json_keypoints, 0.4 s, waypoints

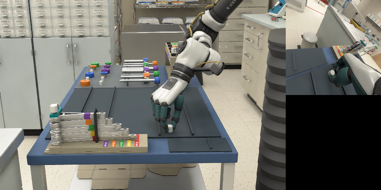R 321 -401 23, 0 0 -100, 87 -50 0, 4, tips 15 33 124, 16 60 126, 6 44 71, -10 40 63, -21 39 57. Base. Camera 1245 -138 426, -89 -33 -31, -34 94 -1
{"arm": {"points": [321.3, -401.1, 142.9, 311.1, -395.4, 22.9, 331.8, -407.3, 23.0], "thumb": [14.8, 32.9, 124.1], "index": [15.6, 59.5, 125.5], "middle": [6.3, 44.0, 71.0], "ring": [-9.5, 40.1, 62.6], "little": [-20.9, 39.4, 56.5]}, "base": [0.0, 0.0, 0.000]}

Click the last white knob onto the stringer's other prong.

{"arm": {"points": [333.4, -418.5, 177.8, 325.2, -413.4, 57.8, 342.3, -423.8, 57.9], "thumb": [16.8, 51.5, 118.3], "index": [18.8, 41.8, 118.7], "middle": [6.3, 44.1, 66.9], "ring": [-9.5, 40.2, 59.1], "little": [-20.8, 39.7, 53.9]}, "base": [-0.1, 0.0, 0.000]}
